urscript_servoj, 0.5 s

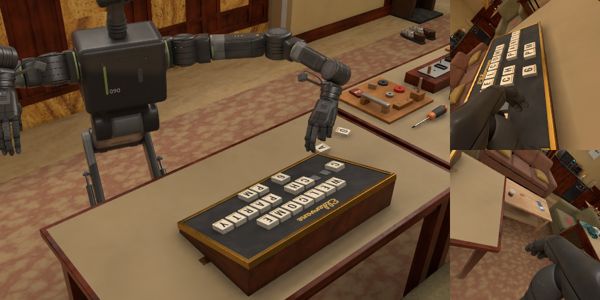R joints 124 89 -82 132 -95 93 -130, 366 -358 216, -1 0 -100, 99 -15 -1, 96, tips 15 -12 123, 21 106 124, 4 106 125, -13 107 122, -28 104 102. L joints 109 74 -100 68 124 -70 -61, 519 496 98, 4 1 -100, -66 75 -2, 67, tips 15 -6 125, 24 -87 126, 7 -88 126, -10 -40 66, -21 -39 59. Torso joints 207. Base. Camera 1721 -274 996, -78 30 -55, 36 93 0
servoj([2.1678, 1.5454, -1.4246, 2.2973, -1.6528, 1.6194, -2.2752]) # right
rq_move(0) # right
set_thumb([0.015, -0.012, 0.123]) # right
set_index([0.021, 0.106, 0.124]) # right
set_middle([0.004, 0.106, 0.125]) # right
set_ring([-0.013, 0.107, 0.122]) # right
set_little([-0.028, 0.104, 0.102]) # right
servoj([1.9026, 1.2882, -1.7474, 1.1909, 2.1616, -1.2150, -1.0567]) # left
rq_move(78) # left
set_thumb([0.015, -0.006, 0.125]) # left
set_index([0.024, -0.087, 0.126]) # left
set_middle([0.007, -0.088, 0.126]) # left
set_ring([-0.010, -0.040, 0.066]) # left
set_little([-0.021, -0.039, 0.059]) # left
set_torso([0.207])
set_base([0.000, 0.000, 0.0000])

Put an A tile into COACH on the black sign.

servoj([1.7463, 1.2459, -1.7105, 0.8045, 2.2861, -1.6333, -1.7518]) # left
rq_move(77) # left
set_thumb([0.016, -0.006, 0.125]) # left
set_index([0.024, -0.088, 0.126]) # left
set_middle([0.007, -0.089, 0.126]) # left
